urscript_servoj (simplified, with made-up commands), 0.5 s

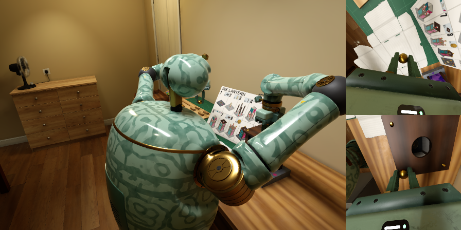R joints 137 18 -115 97 151 -91 7, 476 -64 223, -1 1 -100, 100 -7 -2, 23. L joints 143 61 -123 90 149 -117 105, 500 406 244, -1 0 -100, 66 -75 0, 24. Torso joints 257. Base. Camera -220 -542 660, 45 80 -39, 86 -51 -6
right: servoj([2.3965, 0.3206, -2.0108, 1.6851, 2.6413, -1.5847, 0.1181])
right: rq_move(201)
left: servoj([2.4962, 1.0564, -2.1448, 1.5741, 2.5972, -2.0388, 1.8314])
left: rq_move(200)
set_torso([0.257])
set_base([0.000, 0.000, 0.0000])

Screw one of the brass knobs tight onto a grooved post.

right: servoj([2.4370, 0.3020, -2.0735, 1.6864, 2.6638, -1.5287, 1.2703])
right: rq_move(255)
left: servoj([2.4947, 1.0563, -2.1445, 1.5738, 2.5964, -2.0377, 1.8305])
left: rq_move(255)
set_base([0.000, 0.000, 0.0001])
